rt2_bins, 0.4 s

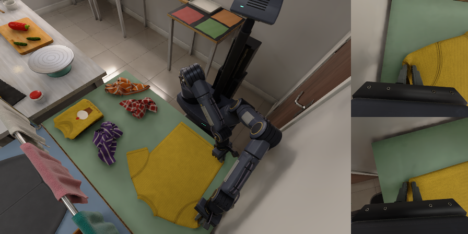R 335 285 817, 7 37 -92, 98 -18 0, 13. L 660 361 817, 43 0 -91, 0 -100 0, 13. Base. Camera 770 219 1747, -43 -29 -86, -65 75 7

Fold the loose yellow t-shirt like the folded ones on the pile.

0 131 128 128 126 128 128 249 128 124 128 127 129 128 249 128 128 128
